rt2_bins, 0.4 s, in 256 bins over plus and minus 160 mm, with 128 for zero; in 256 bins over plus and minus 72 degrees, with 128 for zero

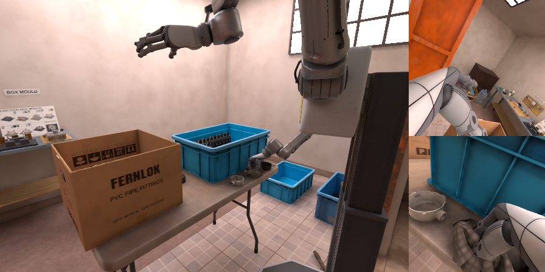R 398 -303 22, 3 25 -97, 99 -12 0, 0, tips 16 38 135, 28 52 135, 6 53 135, -11 47 60. L 535 380 706, 92 -14 -37, -19 -98 -8, 104, tips 9 10 133, 25 -112 135, 7 -113 135, -11 -113 131. Base. Camera 60 908 612, 48 -84 -26, -87 -50 -1

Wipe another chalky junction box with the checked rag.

0 122 143 129 128 128 128 255 128 128 127 128 128 128 128 128 128 128 128 128 130 127 128 128 128 128 0 128 128 128 128 128 128 128 128 128 128 128 128 128 128 128
